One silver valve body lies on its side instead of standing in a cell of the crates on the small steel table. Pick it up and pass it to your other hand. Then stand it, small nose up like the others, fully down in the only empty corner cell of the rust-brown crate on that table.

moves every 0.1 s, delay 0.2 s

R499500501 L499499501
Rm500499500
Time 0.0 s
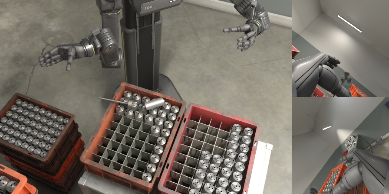C555 R423694418465495407406500535081t513490603i518589604m503590605r489590602l476588586e458762488 L572693450405495470470532590080t513510603i518411604m503411605r489410602l476412586e615740549

Ri498500500m500484499r500491501l500498501
Ri496500500m500463488r500464495l502480506
Ri496500500m501453468r502447473l505455497
Ri497500500m502466463r502458456l506449473
Rr502481463l503469461
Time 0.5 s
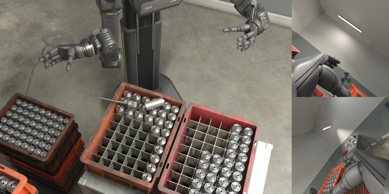C555 R423694418465495407406500535068t513490603i514589604m504551592r489552595l479564591e458762488 L572693450405495470470532590080t513510603i518411604m503411605r489410602l476412586e615739549

Rl501491471
Rm500499495l500500487
Rm500500496r500501496l501500495
hold
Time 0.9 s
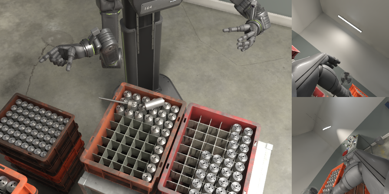C555 R423694418465495407406500535061t513489603i513589604m505536565r491533559l482533553e458762488 L572693450405495470470532590080t513510603i518411604m503411605r489410602l476412586e615739549

Rr500500498 Li501500500r500509501l500502501
Lm501500500r500536496l502520506
Li502500500m502500500r502553473l505545497
Lr502543457l506551473
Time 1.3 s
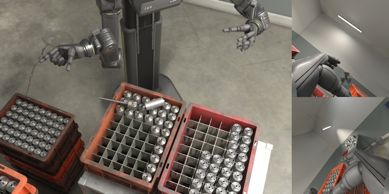C555 R423694418465495407406500535061t513489603i513589604m505537563r492534556l482533550e458762488 L572693450405495470470532590080t513510603i518411604m503411605r489416603l477414587e615739549

Lr502519463l503531461
Ll501509471
Ll501500489
Li500501500r500499496l501500495
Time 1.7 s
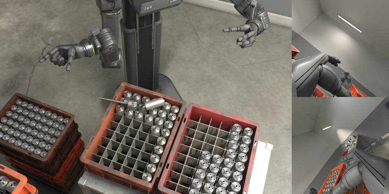C555 R423694418465495407406500535061t513489603i513589604m505537563r492533556l482532550e458762488 L572693450405495470470532590080t513511603i520411604m505411605r491467560l482467555e615739549

R502500502500499502500t500506501i500495501 L498501501500500499500t500494501i500509501m500506500
R506502502500497504500t500511501i500489501 L495504500501500498500t500489501i500514501m500512500
R512505503501495509500t500512501i500488501 L490509500503499496500t500488501i500513500m500512500r500500499
R517509504502492514500t500512500i500487500 L485513498505499494500t500488500i500511500m500512500
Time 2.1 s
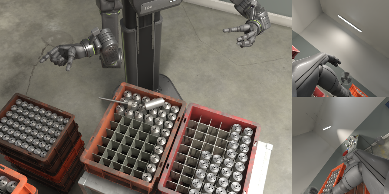C555 R424694418466494406406498534052t513495604i513583605m505537563r492533556l482532550e458763489 L572694450405496470471532590074t513505604i520420605m505417605r491466556l482467550e615739549

R522511505502490518500t500505501i500494501 L480518497506498492500t500489500i500505500m500510500
R525512505502489519500t501519499i501481499m500500498r500501498l500501498e469506541 L476522496507498490500t500495500i500504500m500505500
R526512504502488520500t500502500i500499500m500500499r500501500l500501500e463502539 L473525496508498489500t500498500i500501500m500501500
R525512504503488520500t501514498i501487498m500500499r500500499l500500499e463498536 L473526496509498488500t500492500i500505500m500503500r500500499l500500499
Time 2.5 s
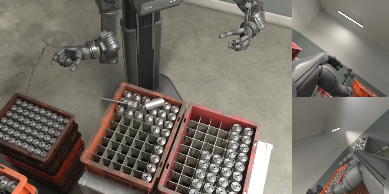C555 R431697419477491403405480524031t513508605i513568606m505537562r492534555l482533550e451766501 L566700449405505469471529591049t513492605i520430605m505430605r492466556l482467550e619735550

R525513504503488520500t499495500i499507500m500500501r500500501l500500501e467496534 L472527495509498488500t500498500i500501500m500502500r501500500l500499500
R525513504503488520500 L472527495509498488500t500495500i500503500m500504500r500500499
R526512504502488520500l500500501 L472526495509497489500t500502500i500498500m501500500r500500501l500500501
R526512504502488520500 L472526494509497488500t500502500m500499500
